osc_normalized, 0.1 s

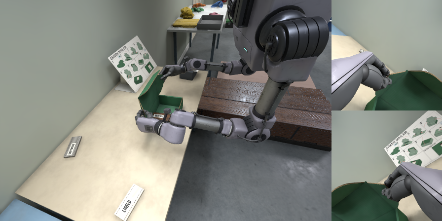R 438 -204 184, 60 76 -24, 79 -62 1, 0, tips 15 41 124, 21 53 126, 5 52 125, -11 50 122, -28 48 109. L 505 98 185, 26 -94 -24, -96 -26 -1, 0, tips 15 -41 124, 21 -54 125, 5 -53 125, -11 -51 122, -28 -49 109. Base. Camera 335 651 714, 8 -72 -68, -100 -4 -7

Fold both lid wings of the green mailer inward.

[0.061, 0.000, -0.005, 0.003, 0.001, -0.017, 1.00, 0.000, 0.000, 0.000, 0.000, 0.000, 0.000, 0.000, 0.000, 0.000, 0.000, 0.000, 0.000, 0.000, 0.000, 0.000, 0.014, 0.004, 0.001, -0.004, 0.000, 0.040, 1.00, 0.000, 0.000, 0.000, 0.000, 0.000, 0.000, 0.000, 0.000, 0.000, 0.000, 0.000, 0.000, 0.000, 0.000, 0.000, 0.000, 0.000, 0.000]
